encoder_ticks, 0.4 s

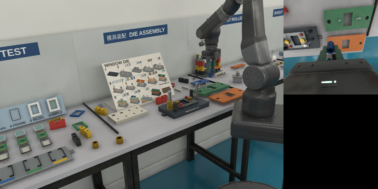R joints 36 20 107 -1 53 0, 315 -265 186, 0 -1 -100, -58 -81 1, 26. Torso joints 464. Base. Camera 127 1200 600, 38 -86 -35, -92 -38 -7
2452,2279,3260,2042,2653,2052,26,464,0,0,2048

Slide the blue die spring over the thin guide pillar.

2310,2257,3261,2048,2675,2191,16,463,0,0,2048
